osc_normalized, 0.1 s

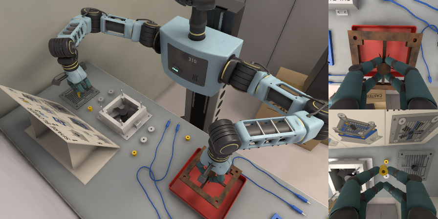R 448 -302 141, 0 0 -100, 0 -100 0, 12, tips 19 -13 130, 19 15 131, -19 6 128, -19 -5 128. L 415 318 127, 0 0 -100, 1 -100 0, 4, tips 19 11 130, 19 -9 131, -19 -7 130, -19 8 131. Base. Camera 711 390 806, -47 -41 -78, -63 78 -3

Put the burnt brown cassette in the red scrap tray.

[0.000, 0.000, 0.000, 0.000, 0.000, 0.000, 0.99, 0.000, 0.000, 0.000, 0.000, 0.000, 0.000, 0.000, 0.000, 0.000, 0.000, 0.000, 0.000, 0.000, 0.002, -0.112, 0.001, 0.000, 0.004, 1.00, 0.000, 0.000, 0.000, 0.000, 0.000, 0.000, 0.000, 0.000, 0.000, 0.000, 0.000, 0.000, 0.000, 0.000, 0.000]
